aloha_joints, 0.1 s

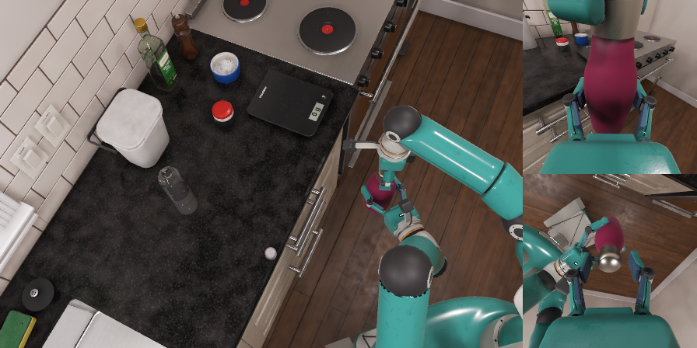R joints -35 46 50 -16 95 150, 516 27 222, 1 0 -100, 91 -42 0, 61. L joints -38 42 136 46 -83 158, 526 28 122, 99 10 -14, 10 -100 0, 66. Torso joints 543. Camera 120 361 1342, 40 -5 -91, -32 -94 -9
[-0.659, 0.733, 2.366, 0.801, -1.441, 2.761, 0.69, -0.607, 0.801, 0.879, -0.288, 1.656, 2.618, 0.64, 0.543]

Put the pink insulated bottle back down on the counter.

[-0.658, 0.728, 2.370, 0.798, -1.439, 2.760, 0.59, -0.614, 0.815, 0.812, -0.287, 1.710, 2.601, 0.64, 0.543]
